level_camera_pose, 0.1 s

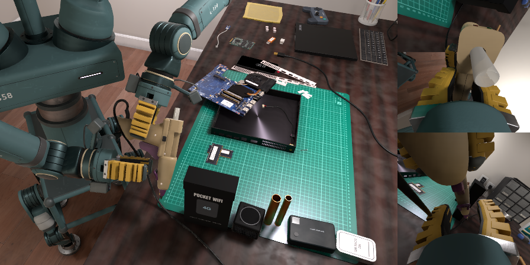R -95 538 420, 100 3 -8, -4 -65 -76, 47. L -100 478 474, -29 73 -62, -4 -65 -76, 26. Camera 653, 3 71 70, 100 -4 0
R476635355600503492496435424047 L475619368471573438496435424026

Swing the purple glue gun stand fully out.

R480635354600501491494434425045 L475619368471573438496435424006
